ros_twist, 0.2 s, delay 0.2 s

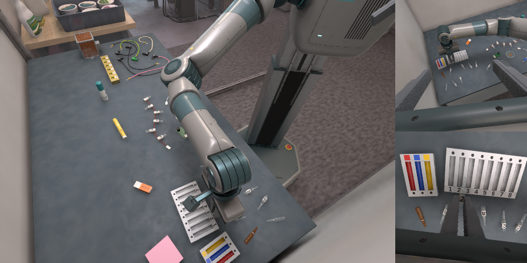R 664 -346 52, -1 0 -100, -85 -52 1, 10. L 461 -70 498, 29 -71 -64, -92 -39 1, 128. Camera 852 -386 652, -62 -7 -78, -14 99 2

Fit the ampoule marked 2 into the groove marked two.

right_twist: {linear: {x: 0.007, y: -0.008, z: -0.018}, angular: {x: 0.01, y: 0.01, z: 0.03}}
right_gripper: {position: 0.007}
left_twist: {linear: {x: 0.000, y: 0.000, z: 0.000}, angular: {x: 0.00, y: 0.00, z: 0.00}}
left_gripper: {position: 0.128}
